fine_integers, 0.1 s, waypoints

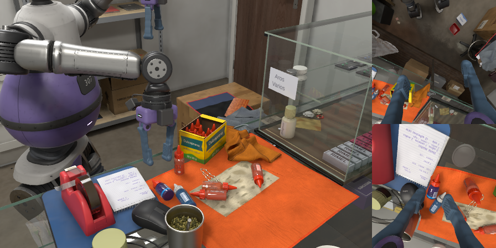R 581 -462 92, 4 -23 -97, 66 73 -15, 34. L 445 -24 272, 0 0 -100, 0 100 0, 100. Camera 806 -1128 564, -20 85 -48, 97 22 -1
58060,-46183,9224,10632,28160,-3116,3409,44474,-2412,27239,-8,31409,-6,10000

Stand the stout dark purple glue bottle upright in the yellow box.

58007,-46497,7383,10801,28313,-3116,3409,44450,-2387,27245,1,31413,-12,10000
